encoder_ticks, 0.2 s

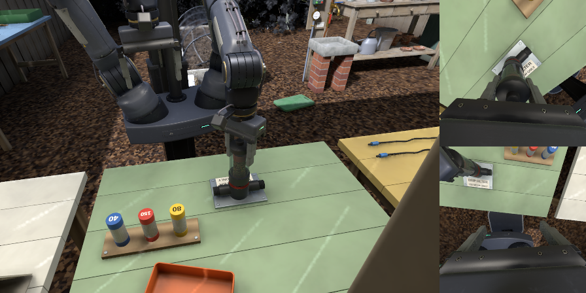R joints -9 11 24 92 -21 90 36, 376 -123 320, 0 0 -100, 0 -100 0, 110. L joints -44 53 -38 73 11 68 130, 539 37 146, 0 0 -100, -88 -47 0, 52. Torso joints 459. Base. Camera 1003 -191 559, -75 28 -60, 37 93 -2
1943,2168,2326,3098,1810,3068,2458,110,1547,2646,1610,2878,2176,2820,3525,52,459,0,0,2048

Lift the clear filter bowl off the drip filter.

1943,2167,2326,3099,1810,3068,2458,110,1511,2669,1539,2877,2239,2834,3794,42,459,0,0,2048
